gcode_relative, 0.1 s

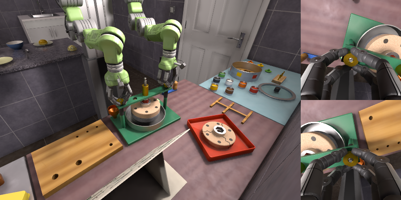R 565 -237 186, -1 1 -100, -30 -95 0, 8, tips 18 -14 147, 18 9 145, -18 10 146, -18 -6 145. L 593 24 186, 0 0 -100, 15 -99 0, 3, tips 21 6 144, 18 -13 146, -18 -5 144, -18 10 145. Base. Camera 1062 -489 590, -61 52 -59, 65 76 1

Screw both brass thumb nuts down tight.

T1 G91 G1 X0.4 Y0.2 Z0.6 A0.0 B0.0 C0.0 S8.7
T1 M100 (thumb) 0.0 -2.3 0.6
T1 M100 (index) 0.0 2.0 0.5
T1 M100 (middle) 0.0 1.6 0.6
T1 M100 (ring) 0.0 -2.0 0.6
T2 G91 G1 X0.0 Y0.0 Z0.5 A0.0 B0.0 C0.0 S16.9
T2 M100 (thumb) 0.0 7.6 1.6
T2 M100 (index) 0.0 -8.6 2.0
T2 M100 (middle) 0.0 -8.5 2.1
T2 M100 (ring) 0.0 8.5 2.0
